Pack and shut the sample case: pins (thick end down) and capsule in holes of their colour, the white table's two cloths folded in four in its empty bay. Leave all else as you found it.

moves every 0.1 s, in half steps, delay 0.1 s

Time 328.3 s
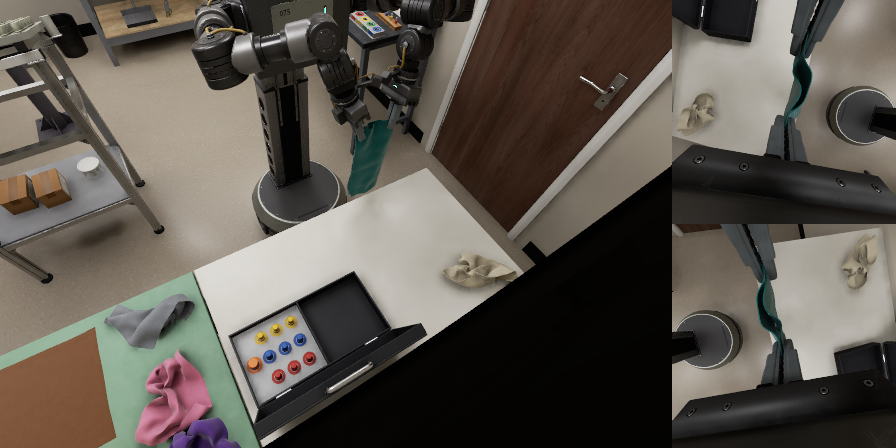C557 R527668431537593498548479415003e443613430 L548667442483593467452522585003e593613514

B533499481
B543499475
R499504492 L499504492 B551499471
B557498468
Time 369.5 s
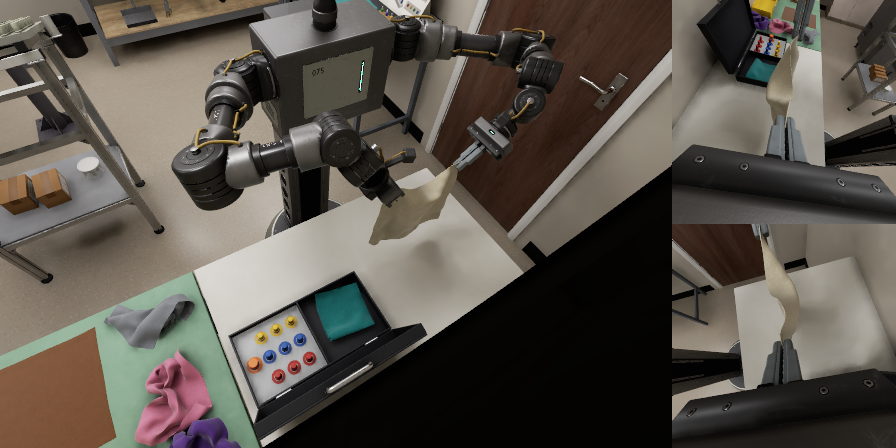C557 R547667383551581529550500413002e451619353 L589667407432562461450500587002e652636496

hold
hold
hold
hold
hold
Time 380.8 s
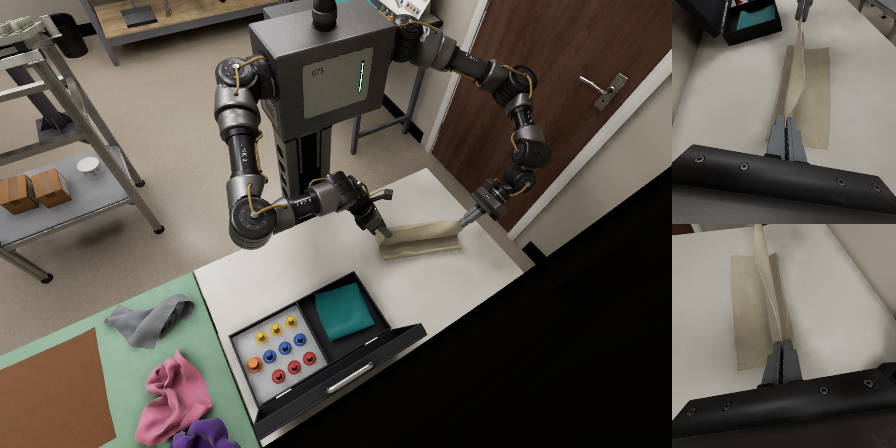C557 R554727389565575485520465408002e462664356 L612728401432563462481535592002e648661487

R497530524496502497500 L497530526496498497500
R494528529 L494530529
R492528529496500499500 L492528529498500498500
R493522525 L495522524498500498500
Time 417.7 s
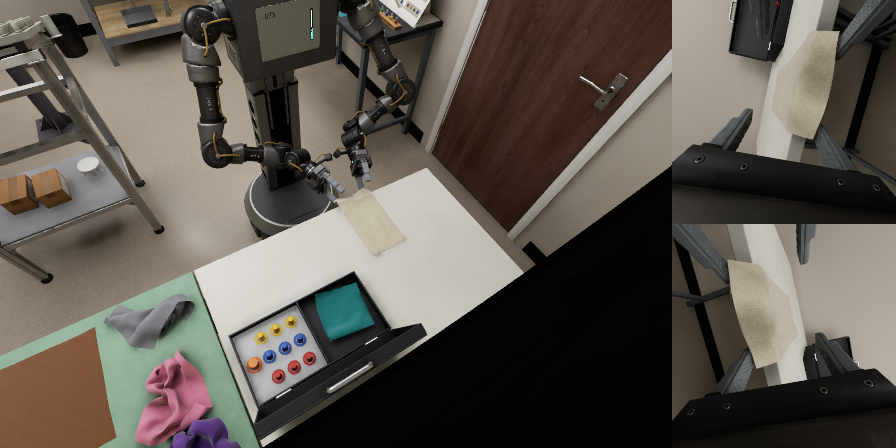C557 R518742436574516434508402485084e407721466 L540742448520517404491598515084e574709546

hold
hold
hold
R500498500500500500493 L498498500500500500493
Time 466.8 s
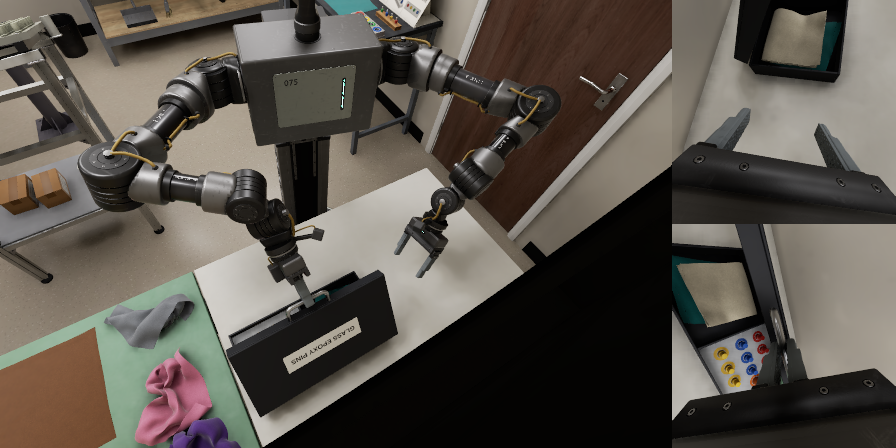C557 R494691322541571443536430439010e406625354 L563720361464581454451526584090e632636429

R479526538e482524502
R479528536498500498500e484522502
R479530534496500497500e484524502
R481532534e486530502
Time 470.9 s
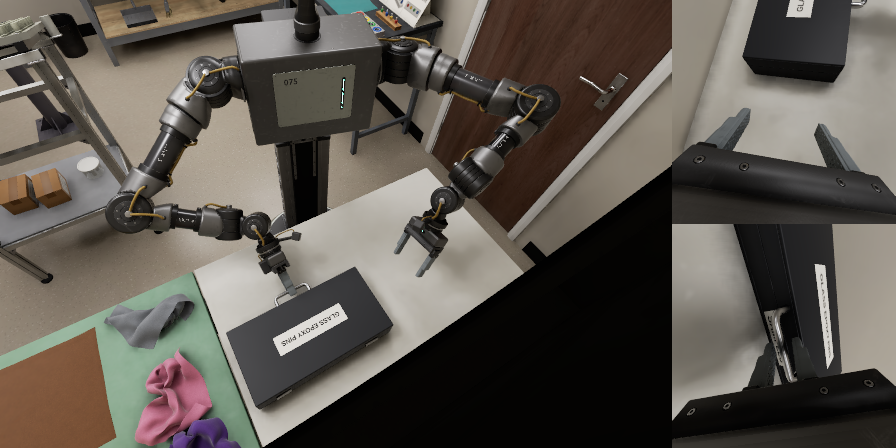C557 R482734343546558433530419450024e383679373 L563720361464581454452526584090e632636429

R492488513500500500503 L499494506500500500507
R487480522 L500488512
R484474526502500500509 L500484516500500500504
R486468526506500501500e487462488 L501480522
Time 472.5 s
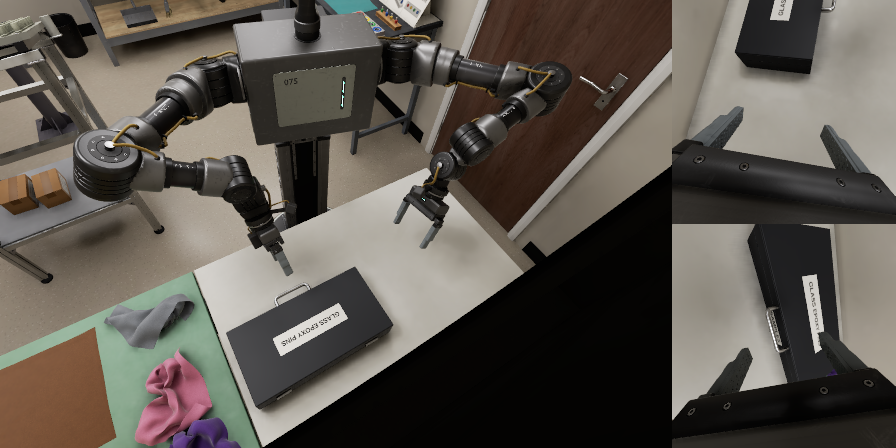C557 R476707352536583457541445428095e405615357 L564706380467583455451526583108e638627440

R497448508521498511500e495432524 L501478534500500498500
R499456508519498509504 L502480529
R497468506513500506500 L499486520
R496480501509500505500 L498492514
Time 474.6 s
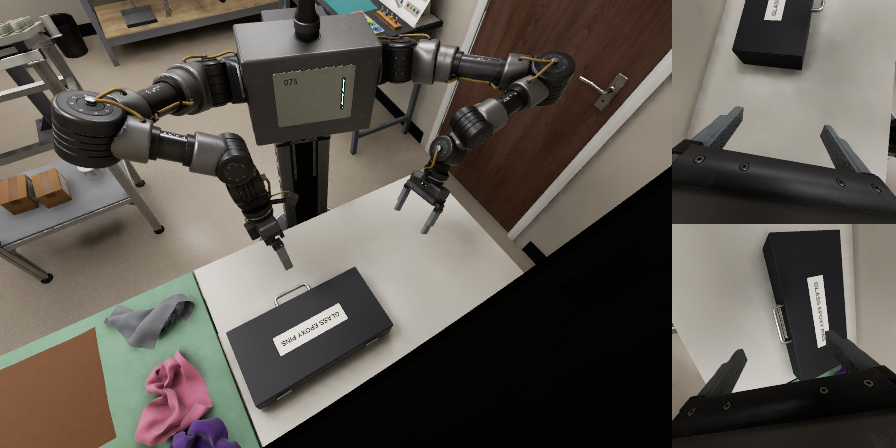C557 R475697354529591470546459421110e404603361 L564702387468583455451526583108e639624444

done
